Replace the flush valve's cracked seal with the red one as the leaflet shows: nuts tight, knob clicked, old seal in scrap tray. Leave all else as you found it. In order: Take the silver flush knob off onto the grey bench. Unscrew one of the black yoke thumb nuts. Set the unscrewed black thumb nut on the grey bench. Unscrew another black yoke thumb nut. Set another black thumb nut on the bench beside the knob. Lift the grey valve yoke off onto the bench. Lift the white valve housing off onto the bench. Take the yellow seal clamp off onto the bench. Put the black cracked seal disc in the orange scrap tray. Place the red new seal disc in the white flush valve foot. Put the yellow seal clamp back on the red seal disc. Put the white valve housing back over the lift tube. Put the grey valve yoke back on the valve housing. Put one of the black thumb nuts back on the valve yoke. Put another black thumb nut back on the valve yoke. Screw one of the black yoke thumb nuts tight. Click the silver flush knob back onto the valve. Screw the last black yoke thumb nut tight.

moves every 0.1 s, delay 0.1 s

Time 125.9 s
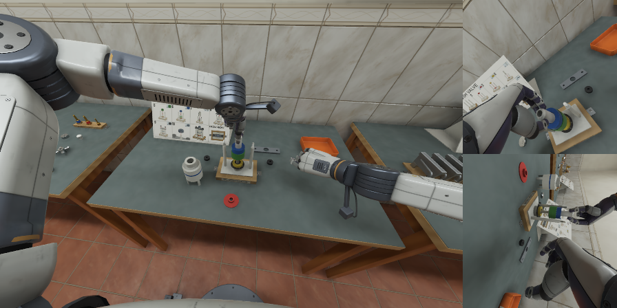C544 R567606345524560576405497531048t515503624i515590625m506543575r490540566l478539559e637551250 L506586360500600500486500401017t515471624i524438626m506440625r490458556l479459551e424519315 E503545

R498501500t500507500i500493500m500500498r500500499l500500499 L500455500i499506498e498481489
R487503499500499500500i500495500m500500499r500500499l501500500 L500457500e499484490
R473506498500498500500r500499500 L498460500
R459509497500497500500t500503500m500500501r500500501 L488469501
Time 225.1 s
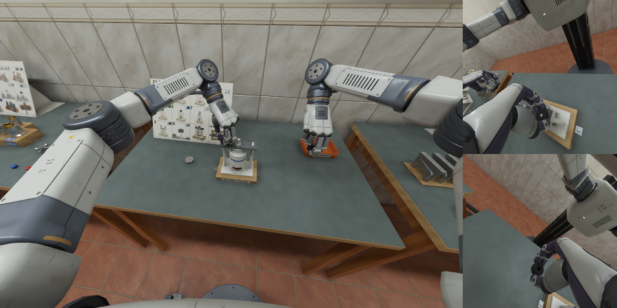C544 R567589346501600499488500401022t515527624i524563625m507564625r490543556l478542551e601535301 L492592362501600499439501579020t518472625i523438625m506436625r490458556l478459551e427552324 E503545

hold
hold
L501500500501504500500t494485495i499506498m501507497
L501500500500510500500t496473490i498512496m500513495r500500501l500500501
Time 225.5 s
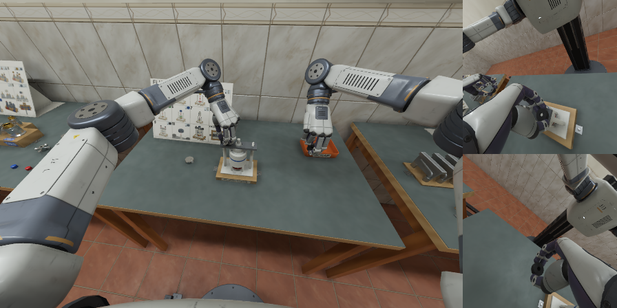C544 R567589346501600499488500401022t515527624i524563625m507564625r490543556l478542551e601535300 L493592362500600500441500581020t516472625i524437626m506436625r490458556l478459551e430552324 E503545

L500500500500521500500t499463483i497518493m499518492
L500500500500531500500t499463483r500499500e534494503
L501500499500535501500l500500499e537486500
L501500498500533501500t495464483m501517492e535472498
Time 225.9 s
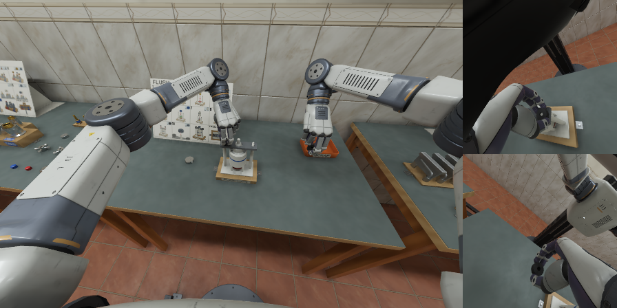C544 R567589346501600499488499401022t515527624i524563625m507564625r490543556l478542551e601535300 L493592362501600500470501596017t520470624i524438625m504438625r490457557l478459552e438551325 E503545

L501500499500526500500m502517491r500500499e528471496
L501499500501514500500
Lt489465483
Lm499516492
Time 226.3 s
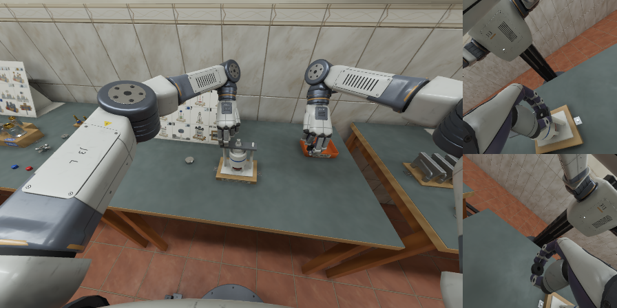C544 R567589346501600499488500401022t515527624i524563625m507564625r490543556l478542551e601535301 L493593362500600500499500600016t523469624i524439625m506438625r490457556l478459551e448542324 E503545

L500500500500501500500
Lt492470487i498513495m500513494
Lt495489497i499505499m501506498
Lt501501500i500499500m501499500
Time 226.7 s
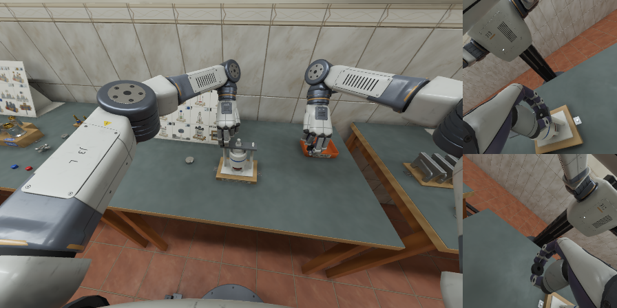C544 R567589346501600499488500401022t515527624i524563625m507564625r490543556l478542551e601535300 L493593362500600500499500600016t522469624i524439625m505438625r490457556l478459551e448542324 E503545

Lt500503500i500497500m501497500
Lt499505500i500496500m501495500
L500500500t495510500i500489500m501489500r500501502l500500501
Lt492510500i500491500r500502506l501502505
